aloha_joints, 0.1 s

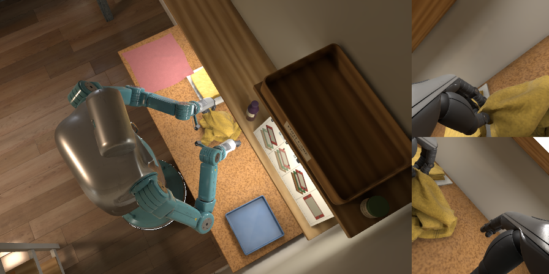R joints 20 32 -25 131 17 -96 39, 425 -208 165, 0 0 -100, 100 0 0, 96, tips 15 -12 123, 21 106 124, 4 106 125. L joints 37 6 -56 103 -10 -92 59, 490 11 137, 17 1 -99, -98 -7 -17, 0, tips 15 -44 122, 26 -54 125, 4 -57 124. Torso joints 368. Base. Camera 108 -497 1698, 17 25 -95, 81 -59 -1
[0.652, 0.110, -0.977, 1.792, -0.168, -1.606, 1.026, 0.00, 0.015, -0.044, 0.122, 0.026, -0.054, 0.125, 0.004, -0.057, 0.124, 0.351, 0.563, -0.436, 2.294, 0.301, -1.684, 0.675, 1.00, 0.015, -0.012, 0.123, 0.021, 0.106, 0.124, 0.004, 0.106, 0.125, 0.368, 0.000, 0.000, 0.000]

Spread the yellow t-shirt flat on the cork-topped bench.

[0.646, 0.135, -0.991, 1.916, -0.201, -1.657, 1.008, 0.00, 0.018, -0.064, 0.112, 0.020, -0.039, 0.117, 0.004, -0.050, 0.121, 0.352, 0.562, -0.436, 2.294, 0.300, -1.685, 0.675, 1.00, 0.015, -0.012, 0.123, 0.021, 0.106, 0.124, 0.004, 0.106, 0.125, 0.368, 0.000, 0.000, 0.000]
